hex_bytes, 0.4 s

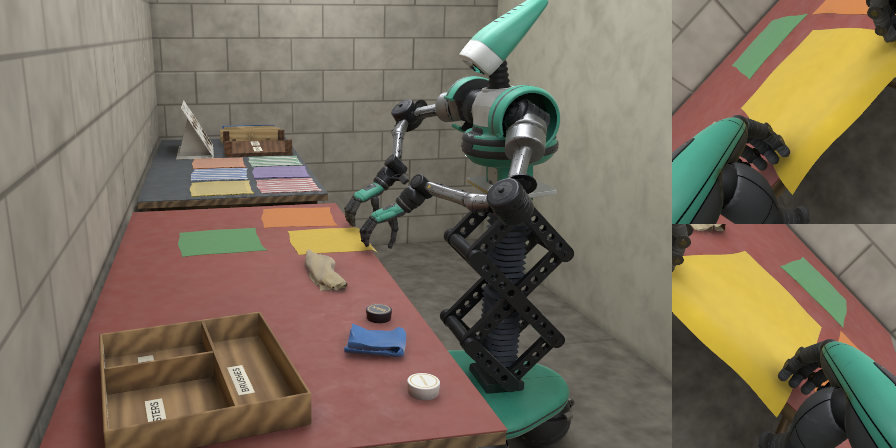R 90 619 2158, -12 99 -4, -92 -12 -38, 56, tips 15 12 124, 21 82 125, 4 83 126, -13 82 121, -28 84 109. L 132 621 1942, -12 99 0, 99 12 -7, 55, tips 15 -12 125, 21 -82 125, 4 -82 125, -13 -82 122, -28 -84 109. Base. Camera 641, 0 28 96, 100 0 0

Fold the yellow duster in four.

80781885758C7F78186C68008008007FE7EB8018008008008008008008008008008017E685AA837E07E66B7800800800800800800800800800800800800800800800800800800
